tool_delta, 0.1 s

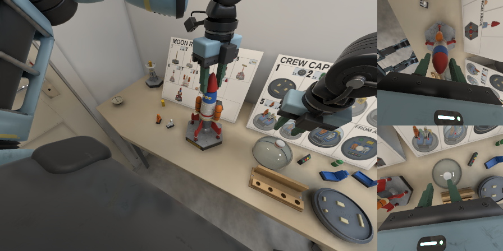R 286 283 234, 12 97 23, 88 0 -48, 35. L 67 203 335, 0 100 -1, 82 1 57, 47. Base. Camera 442, 0 75 66, 100 0 0

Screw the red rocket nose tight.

R500500500 L500500500500500498500 B500500500
